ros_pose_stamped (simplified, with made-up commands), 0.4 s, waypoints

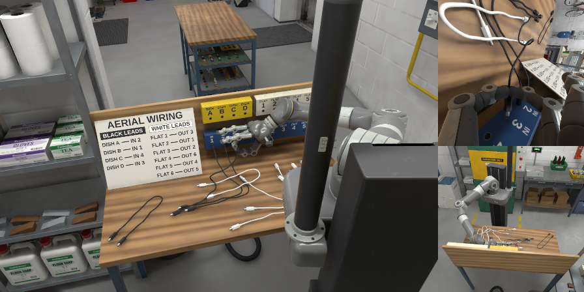R 573 319 82, -21 77 -60, -19 57 80, 0, tips 0 -15 159, 30 107 170, 0 5 161, -30 110 168. Base. Camera -558 301 944, 80 7 -59, 5 -100 -4
pose: {position: {x: 0.5726, y: 0.3187, z: 0.0816}, orientation: {x: 0.133, y: -0.884, z: -0.444, w: 0.054}}
gripper: {position: 0.0000}
thumb: {thumb_x: 0.0000, thumb_y: -0.0146, thumb_z: 0.1588}
index: {index_x: 0.0303, index_y: 0.1068, index_z: 0.1699}
middle: {middle_x: 0.0000, middle_y: 0.0048, middle_z: 0.1614}
ring: {ring_x: -0.0303, ring_y: 0.1102, ring_z: 0.1683}
base: {forward: 0.0000, left: 0.0000, turn_left: 0.000}

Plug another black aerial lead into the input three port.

pose: {position: {x: 0.5805, y: 0.3320, z: 0.0742}, orientation: {x: 0.108, y: -0.888, z: -0.443, w: 0.051}}
gripper: {position: 0.0003}
thumb: {thumb_x: 0.0000, thumb_y: -0.0061, thumb_z: 0.1538}
index: {index_x: 0.0303, index_y: 0.0974, index_z: 0.1750}
middle: {middle_x: 0.0000, middle_y: -0.0097, middle_z: 0.1519}
ring: {ring_x: -0.0303, ring_y: 0.1004, ring_z: 0.1739}
base: {forward: 0.0001, left: 0.0000, turn_left: 0.000}
